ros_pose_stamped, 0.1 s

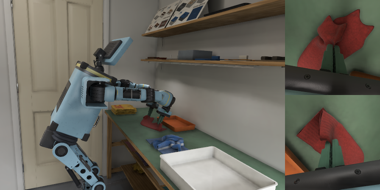R 584 -60 852, -35 10 -93, -93 10 36, 2. L 617 198 849, -29 2 -96, 95 -13 -29, 2. Base. Camera -155 -1409 1341, 39 90 -17, 92 -39 4
right_pose: {position: {x: 0.5844, y: -0.0603, z: 0.8518}, orientation: {x: 0.651, y: -0.736, z: -0.157, w: 0.099}}
right_gripper: {position: 0.0024}
left_pose: {position: {x: 0.6172, y: 0.1979, z: 0.8491}, orientation: {x: -0.746, y: -0.650, z: 0.103, w: 0.105}}
left_gripper: {position: 0.0022}
base: {forward: 0.0000, left: 0.0000, turn_left: 0.000}

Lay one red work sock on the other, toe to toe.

right_pose: {position: {x: 0.5993, y: -0.0625, z: 0.8341}, orientation: {x: 0.657, y: -0.740, z: -0.126, w: 0.066}}
right_gripper: {position: 0.0000}
left_pose: {position: {x: 0.6323, y: 0.1960, z: 0.8319}, orientation: {x: -0.749, y: -0.655, z: 0.075, w: 0.071}}
left_gripper: {position: 0.0003}
base: {forward: -0.0001, left: 0.0000, turn_left: 0.000}
